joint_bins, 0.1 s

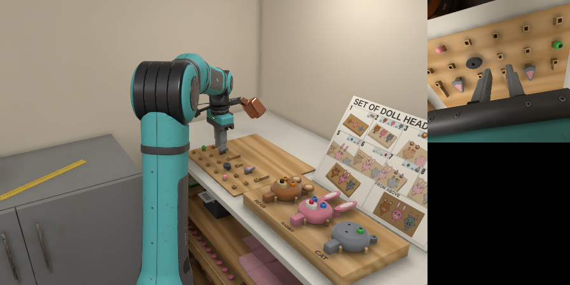R joints -60 9 100 0 71 50, 400 584 81, 0 -1 -100, -18 98 -1, 26. Base. Camera -10 -617 666, 28 87 -41, 95 -32 -3

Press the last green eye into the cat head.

123 134 121 128 129 133 59 128 128 128
